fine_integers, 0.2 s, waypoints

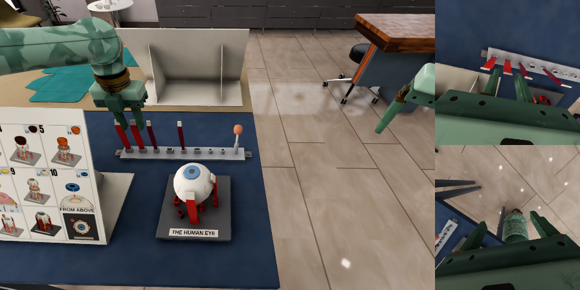R 455 -352 220, 1 -1 -100, -56 -83 0, 93. L 580 242 123, -1 1 -100, 1 -100 -1, 33. Base. Camera 180 2 490, 67 2 -74, 3 -100 0
45479,-35236,21994,29991,-9252,171,9311,58049,24155,12284,-31360,-213,99,3336,0,0,0

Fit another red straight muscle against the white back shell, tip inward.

45476,-35251,21986,29993,-9253,170,9311,58104,24152,12203,-31361,-217,92,3336,-7,3,0
